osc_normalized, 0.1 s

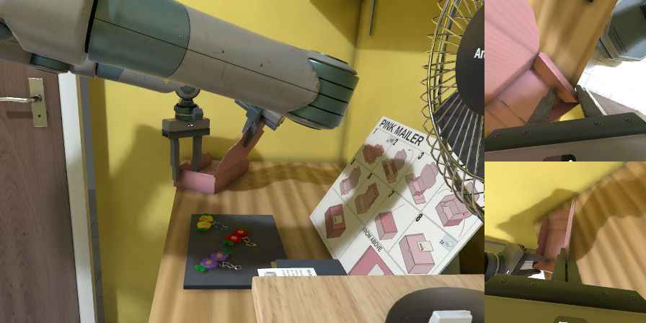R 763 -258 149, 41 45 -80, 3 -88 -48, 2. L 705 -100 37, 0 0 -100, -87 48 0, 55. Base. Camera -209 -675 416, 88 38 -30, 41 -91 5

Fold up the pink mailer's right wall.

[0.000, 0.000, 0.000, 0.000, 0.000, 0.000, 1.00, -0.011, 0.007, 0.002, 0.006, 0.011, 0.046, 0.20, 0.000, 0.000, 0.000]
